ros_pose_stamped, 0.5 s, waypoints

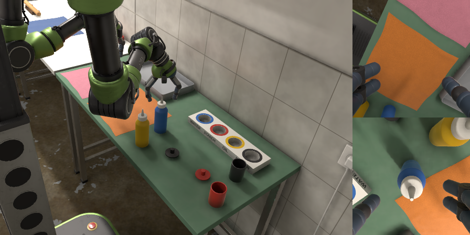R 448 28 167, -1 0 -100, -87 50 0, 79, tips 0 -49 146, 12 48 147, -12 48 147. L 393 301 221, 0 0 -100, 91 42 0, 77, tips 0 48 146, 12 -47 147, -12 -47 147. Base. Camera -190 -802 845, 53 61 -59, 79 -61 8
right_pose: {position: {x: 0.4484, y: 0.0281, z: 0.1670}, orientation: {x: 0.499, y: -0.866, z: 0.001, w: 0.004}}
right_gripper: {position: 0.0792}
right_thumb: {thumb_x: 0.0000, thumb_y: -0.0486, thumb_z: 0.1460}
right_index: {index_x: 0.0115, index_y: 0.0477, index_z: 0.1470}
right_middle: {middle_x: -0.0115, middle_y: 0.0477, middle_z: 0.1470}
left_pose: {position: {x: 0.3931, y: 0.3007, z: 0.2215}, orientation: {x: -0.538, y: -0.843, z: 0.002, w: 0.000}}
left_gripper: {position: 0.0774}
left_thumb: {thumb_x: 0.0000, thumb_y: 0.0480, thumb_z: 0.1458}
left_index: {index_x: 0.0115, index_y: -0.0466, index_z: 0.1469}
left_middle: {middle_x: -0.0115, middle_y: -0.0466, middle_z: 0.1469}
base: {forward: 0.0000, left: 0.0000, turn_left: 0.000}

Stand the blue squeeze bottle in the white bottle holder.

right_pose: {position: {x: 0.4472, y: 0.0265, z: 0.0990}, orientation: {x: 0.498, y: -0.867, z: -0.001, w: 0.001}}
right_gripper: {position: 0.0657}
right_thumb: {thumb_x: 0.0000, thumb_y: -0.0417, thumb_z: 0.1460}
right_index: {index_x: 0.0115, index_y: 0.0403, index_z: 0.1470}
right_middle: {middle_x: -0.0115, middle_y: 0.0403, middle_z: 0.1470}
left_pose: {position: {x: 0.3927, y: 0.3006, z: 0.2212}, orientation: {x: -0.538, y: -0.843, z: 0.000, w: 0.000}}
left_gripper: {position: 0.0779}
left_thumb: {thumb_x: 0.0000, thumb_y: 0.0482, thumb_z: 0.1458}
left_index: {index_x: 0.0115, index_y: -0.0475, index_z: 0.1469}
left_middle: {middle_x: -0.0115, middle_y: -0.0475, middle_z: 0.1469}
base: {forward: -0.0001, left: -0.0002, turn_left: 0.000}
